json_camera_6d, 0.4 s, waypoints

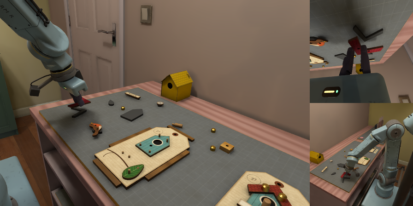R -254 -10 635, 15 78 61, -73 -32 60, 18. Base. Camera 332, 7 -91 -40
{"arm": {"position": [-0.254, -0.010, 0.635], "rotation": [-0.664, 0.535, -0.522, -0.732, -0.323, 0.600], "gripper": 0.018}, "base": [0.000, 0.000, 0.000]}

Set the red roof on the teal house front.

{"arm": {"position": [-0.117, 0.013, 0.568], "rotation": [-0.403, 0.623, -0.670, -0.912, -0.219, 0.346], "gripper": 0.000}, "base": [0.000, 0.000, 0.000]}
